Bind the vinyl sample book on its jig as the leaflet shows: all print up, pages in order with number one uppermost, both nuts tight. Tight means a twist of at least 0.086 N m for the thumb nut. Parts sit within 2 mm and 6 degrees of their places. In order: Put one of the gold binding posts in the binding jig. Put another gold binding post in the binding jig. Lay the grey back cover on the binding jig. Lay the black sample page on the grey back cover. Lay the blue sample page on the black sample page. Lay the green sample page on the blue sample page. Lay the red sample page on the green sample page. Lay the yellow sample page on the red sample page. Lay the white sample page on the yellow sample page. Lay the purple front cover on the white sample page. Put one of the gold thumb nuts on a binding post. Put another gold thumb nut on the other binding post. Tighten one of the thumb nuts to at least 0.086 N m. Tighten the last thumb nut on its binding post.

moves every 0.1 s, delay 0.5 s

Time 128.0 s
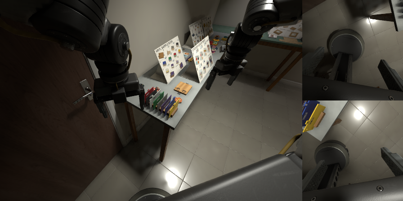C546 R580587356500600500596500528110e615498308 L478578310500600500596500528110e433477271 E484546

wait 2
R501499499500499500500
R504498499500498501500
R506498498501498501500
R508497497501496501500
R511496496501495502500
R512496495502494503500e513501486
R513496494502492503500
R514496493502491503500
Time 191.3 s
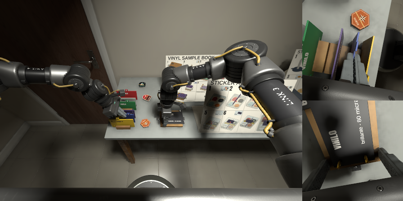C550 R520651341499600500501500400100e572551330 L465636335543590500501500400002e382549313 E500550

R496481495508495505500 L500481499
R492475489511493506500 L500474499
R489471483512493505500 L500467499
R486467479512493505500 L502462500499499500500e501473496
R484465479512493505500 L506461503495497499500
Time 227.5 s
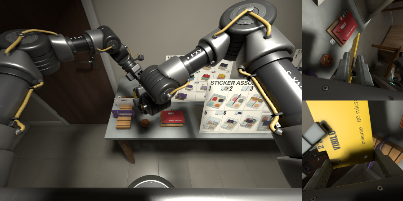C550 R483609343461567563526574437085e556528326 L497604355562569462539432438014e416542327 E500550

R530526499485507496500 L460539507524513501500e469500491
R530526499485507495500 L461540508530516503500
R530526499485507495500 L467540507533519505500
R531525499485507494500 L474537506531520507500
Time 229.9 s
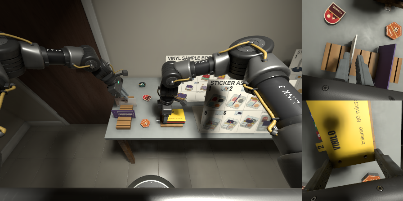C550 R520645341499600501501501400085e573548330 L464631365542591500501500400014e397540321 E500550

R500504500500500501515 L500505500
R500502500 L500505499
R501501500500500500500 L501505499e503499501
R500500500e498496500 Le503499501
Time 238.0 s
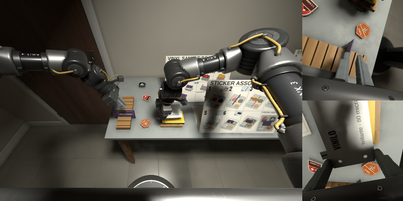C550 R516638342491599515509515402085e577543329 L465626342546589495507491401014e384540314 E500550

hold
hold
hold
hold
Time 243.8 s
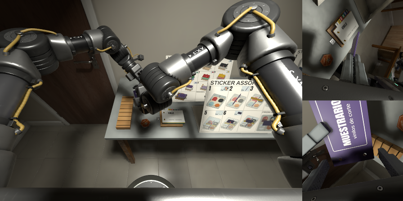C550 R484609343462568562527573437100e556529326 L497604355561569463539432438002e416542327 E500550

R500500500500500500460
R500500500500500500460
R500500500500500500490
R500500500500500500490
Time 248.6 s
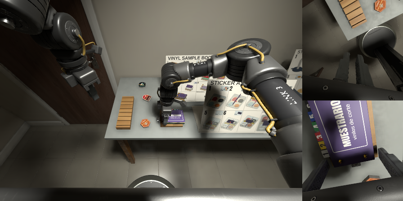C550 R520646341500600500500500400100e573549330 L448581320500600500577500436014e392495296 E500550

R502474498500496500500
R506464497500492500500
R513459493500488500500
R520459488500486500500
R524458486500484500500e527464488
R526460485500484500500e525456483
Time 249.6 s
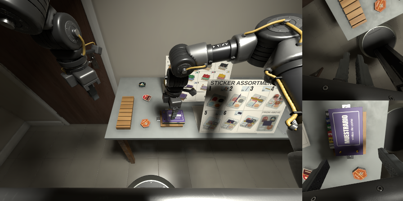C550 R528622337500600501524501403100e584530326 L448581320500600500577500436014e392496296 E500550

R527460484499484499500
R526461484500484500500e526469468
R524464486500484500500e521467465
R521467487499485500500e518474469
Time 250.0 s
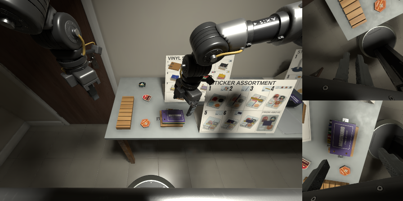C550 R539605330499600501546501411100e596514317 L448581320500600500577500436014e392496296 E500550

R515476490499487499500
R510485495499490499500
R505494498499495500500
hold
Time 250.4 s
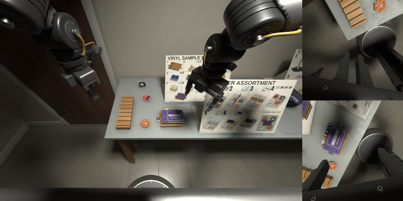C550 R550588323499600501567501426100e607501303 L448581320500600500577500436014e392495296 E500550

R500500500
hold
hold
B499500496
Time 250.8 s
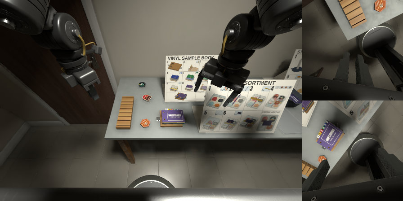C550 R555581320500600500577500436100e612497297 L448581320500600500577500436014e392496296 E500550

B498500489
B497500480
R502500499 B495500472
L502499500 B493500464
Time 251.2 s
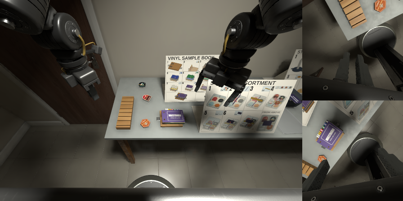C550 R555581320499600500577500436100e612497297 L448581320500600500577500436014e392496297 E500550

B492500456
L501500499 B491500449
B490501443
B489501439
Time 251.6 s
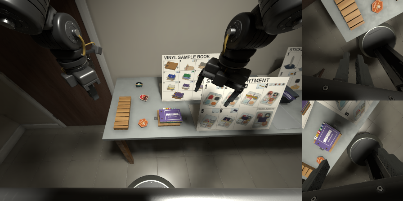C550 R555581320500600500577500436100e612497296 L448581320500600500577500436014e392496296 E500550

R501499499 L501499500 B488501434
B488501430
B487501425
B486501421
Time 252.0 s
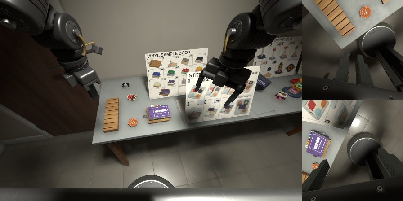C550 R556581320500600500577500436100e612497296 L448581320500600500577500436014e392496296 E500550

R501500499 B486501421
B485501419
L500500499 B485501419
B486501420
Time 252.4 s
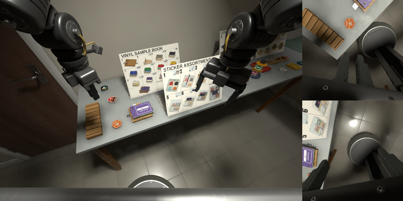C550 R556580320499600500577500436100e612497296 L448581320500600500577500436014e392495296 E500550

B486501421
R499500500 B486501422
B487501425
B487501429
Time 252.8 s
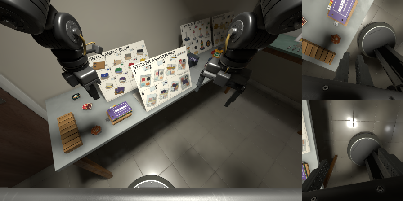C550 R556581320499600500577500436100e610497300 L448581320500600500577500436014e390495294 E500550

B488501433
B489501438
B490501444
L499500500 B491501452
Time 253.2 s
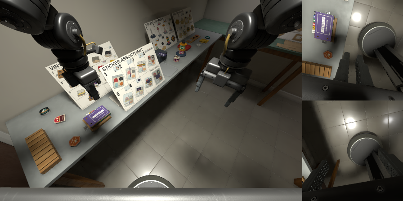C550 R556581320499600500577500436100e612497296 L448581320500600500577500436014e392496297 E500550

R498500501 B492501458
B494501464
B495500473
L499500500 B497500481
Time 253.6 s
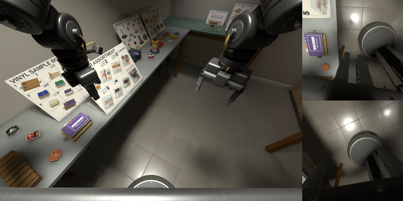C550 R556581320499600500577500436100e610497299 L448581320500600500577500436014e390496295 E500550

B498500488
L498500500
B505500497
R499500500 B513500495
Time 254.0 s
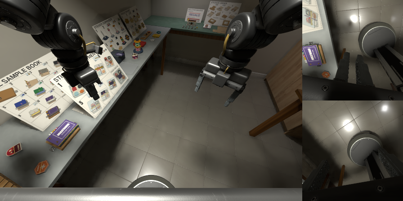C550 R555581320499600500577500436100e611497298 L448581320500600500577500436014e391496296 E500550

B521500490
B528500486
B535500483
B541499479
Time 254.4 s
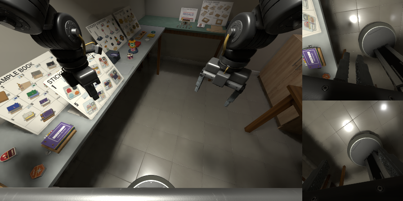C550 R555581320499600500577500436100e612497296 L448581320500600500577500436014e392496297 E500550

L501500501 B547499476
B553499476
R501500501 B558499475
B562499471
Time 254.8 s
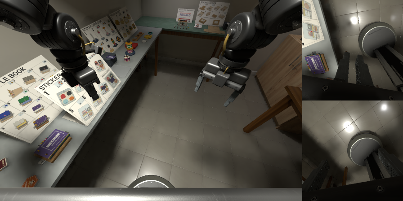C550 R555581320500600500577500436100e612497297 L448581320500600500577500436014e392496297 E500550

B566498469
L501501502 B568498468
B570498469
B571498469
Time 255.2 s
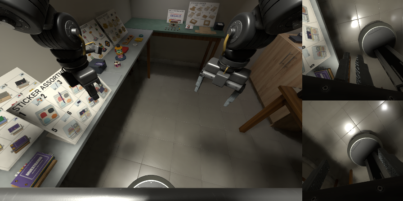C550 R555580320499600500577500436100e612497297 L448580320500600500577500436014e392496297 E500550

B571498468
B569498469
B568498469
B564498471
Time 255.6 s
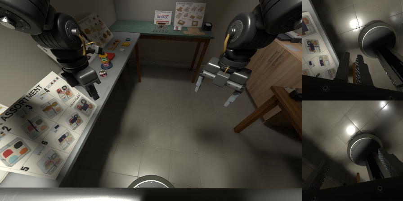C550 R556580320499600500577500436100e612497296 L448581320500600500577500436014e392496297 E500550

B562498472
B558498474
B551499478
B546499481
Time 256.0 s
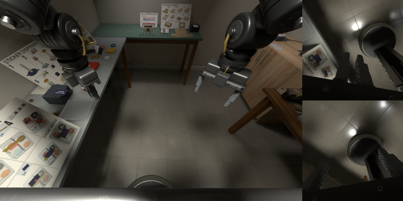C550 R556581320500600500577500436100e612497296 L448581320500600500577500436014e392496296 E500550

B540499482
R499499498 B533499484
L500499497 B526499489
B518499493
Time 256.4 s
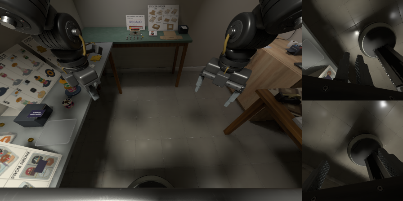C550 R556581320499600500577500436100e611497294 L448581320500600500577500436014e391496292 E500550

B511500496
B505500500
B504500507
R500499498 B508500516
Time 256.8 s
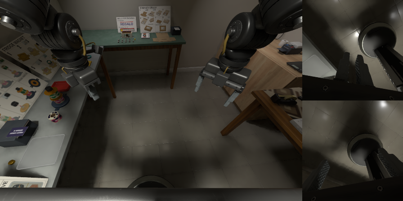C550 R555581320499600499577500436100e612497296 L448581320500600500577500436014e392496296 E500550

B514500526
B519500536
R498501504 L498502504 B524501546
L497501501 B528501555
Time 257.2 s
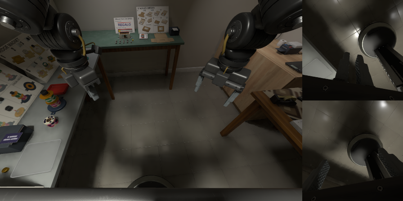C550 R555581320499600500577500436100e612497297 L448581320500600500577500436014e392496297 E500550

B532502561
B536502567
R498500501 B538502571
B540503575
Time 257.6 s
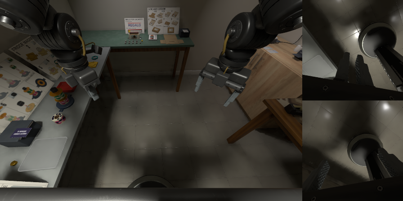C550 R555581320499600500577500436100e611497296 L448581320500600500577500436014e391496296 E500550

B541503578
B542503578
B541503578
B541503578
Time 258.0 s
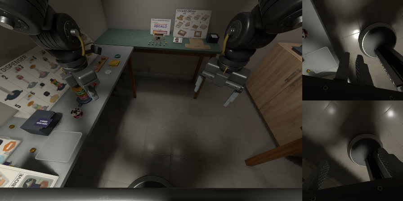C550 R555580321499600500577500436100e611497297 L448581320500600500577500436014e391496297 E500550

B540503574
B538503570
B535503565
B531502558
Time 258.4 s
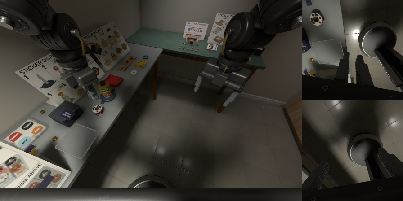C550 R555581320499600500577500436100e611497297 L448581320500600500577500436014e391496296 E500550

R500499498 B527502549
B523501542
B518501533
L502499499 B513501524
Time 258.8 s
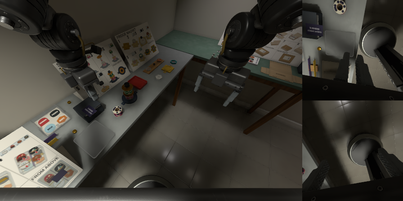C550 R555581320499600500577500436100e611497296 L448581320500600500577500436014e391496296 E500550

R502500498 B508501515
L501499499
hold
hold
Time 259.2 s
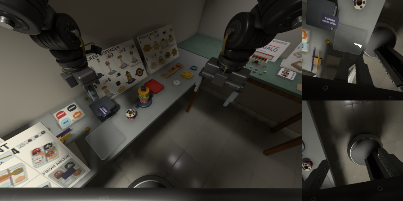C550 R555581320500600500577500436100e612497296 L448581320500600500577500436014e392496296 E500550

hold
hold
L495504506501499500526
L491509511503497499500
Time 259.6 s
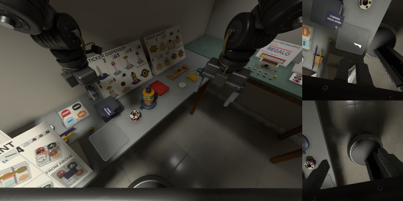C550 R555581320500600500577500436100e612497296 L448581320500600500577500436014e392496296 E500550

L485516518504496498500
L479521525505495498500
L474526530505495498500
L472528533505495498500
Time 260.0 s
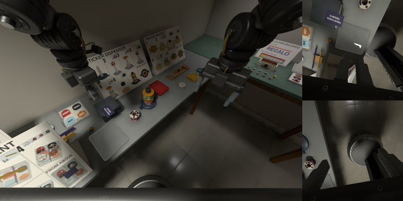C550 R555581320499600500577500436100e612497296 L447581321500600501577501436014e391496297 E500550

L471529534506495498500e482524502
L471529534506495498500e483524501
L472528533506495498500e484525501
L471529534506494498500e485526501
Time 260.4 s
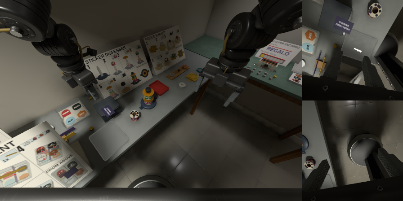C550 R555581320499600500577500436100e612497297 L439590331503600507581502442040e384505298 E500550

L471528534506494497500e486525500
L471529534506495497500e488524500
L471528534506495497500
L471528534506495497500
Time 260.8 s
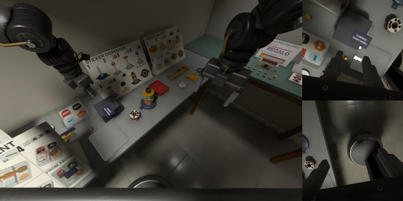C550 R555581320499600500577500436100e612497297 L426603346505599515586504448040e377516299 E500550

L472528534506495497500
L472528534506495497500e494532504
L472528535506495497500
L472529534506495497500
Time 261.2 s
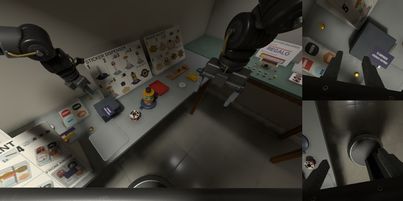C550 R555580320499600500577500436100e612497296 L414615360508597523590503456040e372526300 E500550

L477530528506495497500
L482531521506495497500
L491525513505496497500
L498517506504497497500
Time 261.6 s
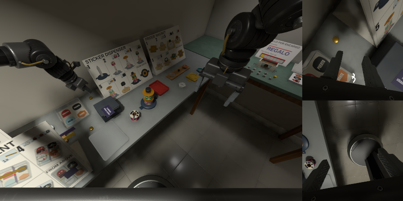C550 R555581320499600500577500436100e612497297 L401628375510595531593502463040e370539302 E500550

L501509501
hold
hold
hold
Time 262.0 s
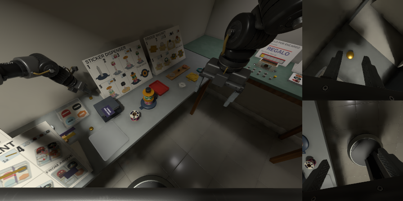C550 R555581320499600500577500436100e612497296 L393640384511592537595501469040e370548303 E500550

hold
hold
L500500501
L501500501
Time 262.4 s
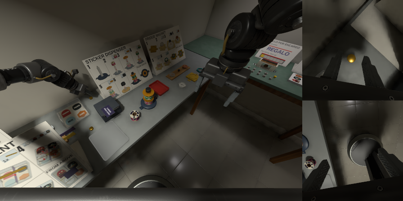C550 R555581320499600500577500436100e612497297 L393643385512591540596500471040e370552303 E500550

hold
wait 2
L500506500
L500513499
L500518499e503509504
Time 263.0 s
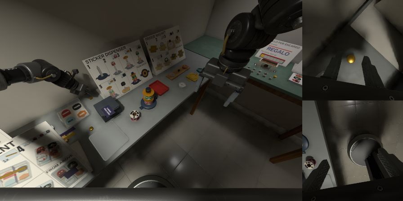C550 R555581320499600500577500436100e612497297 L393643385513591540596500471040e370552303 E500550

L500519499e504508504
L501518499
L501513500
L500507499
hold
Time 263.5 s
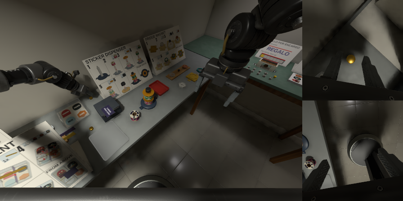C550 R555581320499600500577500436100e612497297 L393647385513591540596500471040e371555304 E500550

hold
L500500500500499501460
hold
L500500500500500500500
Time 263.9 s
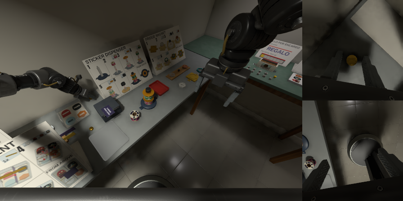C550 R555581320499600500577500436100e612497297 L393654385513591540596500471040e372558305 E500550

hold
hold
hold
L500498500
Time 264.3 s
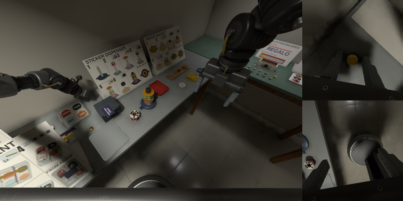C550 R555581320499600500577500436100e612497297 L394654385512591540596500472035e372558305 E500550

L500492500
L501484500
L504472496499501501500
L508463490498502502500
L516460481497504503500e494471493
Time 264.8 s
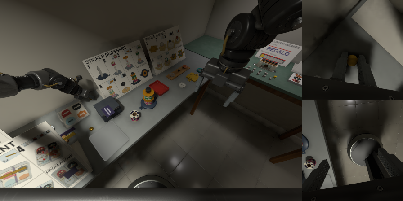C550 R555581320499600500577500436100e612497297 L393654385512591540596500471021e372558305 E500550

L523463473495505503500e496468493
L527465469494505503500
L527466468494505503500
L527466468494505503500
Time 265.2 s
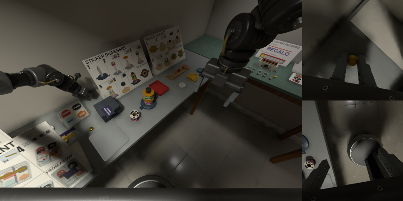C550 R555581320500600500577500436100e612497297 L395645383511591540596501470021e370551303 E500550

L527466468494505503500
L528466468494505503500
L528466468494505503500e511471501
L528466468494505503500
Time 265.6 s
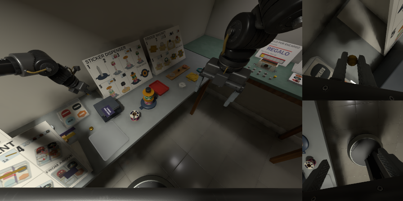C550 R555581320499600500577500436100e612497297 L404629372510594533593503464021e368538300 E500550

L527466468494505503500
L527466468494505503500
L527466468494505503500
L528465467494506503500e521463496
